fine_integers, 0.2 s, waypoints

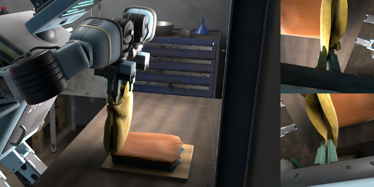R 415 -118 224, -8 0 -100, 100 -4 -8, 4. L 423 15 224, -9 1 -100, -99 4 9, 5. Base. Camera 738 -1032 575, -24 92 -32, 97 26 1
41453,-11776,22359,-22293,-21343,963,437,42278,1458,22394,21339,-22176,-1097,530,0,0,0

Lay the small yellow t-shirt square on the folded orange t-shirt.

42857,-11731,21956,-21892,-21334,1320,283,43394,1545,21991,21347,-21805,-1386,423,-1,15,0
